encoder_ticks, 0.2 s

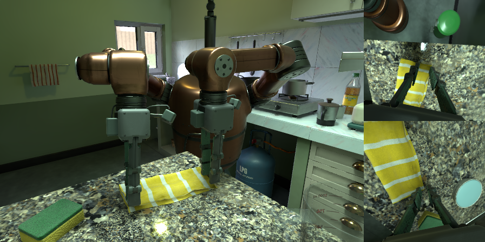R joints 126 40 -120 42 -47 75 -102, 844 -145 952, 24 3 -97, 84 50 22, 20. L joints 127 36 -95 70 122 -87 -3, 724 19 951, -2 -1 -100, 86 51 -2, 33. Torso joints 203. Camera 1239 20 1236, -95 -13 -28, -14 99 -1
3477,2507,683,2521,1508,2898,883,20,3495,2457,972,2843,3431,1053,2016,33,203

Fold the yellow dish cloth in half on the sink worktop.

3544,2582,676,2631,1494,2908,913,20,3550,2548,970,2968,3468,1044,2057,33,204
